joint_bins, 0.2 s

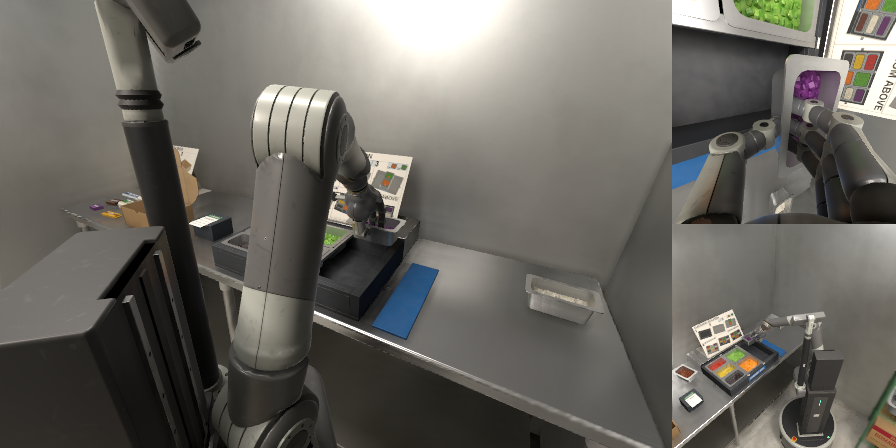R joints -34 10 30 104 -34 43 18, 397 527 177, 38 40 -84, 56 62 55, 0, tips 0 -11 174, 30 11 177, 0 10 177, -30 10 178. Torso joints 604. Base. Camera 88 -297 572, 21 89 -40, 97 -23 1

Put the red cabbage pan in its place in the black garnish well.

117 139 127 117 114 134 141 0 128 128 128 128 128 128 128 128 128 128 128 128 128 128 128 128
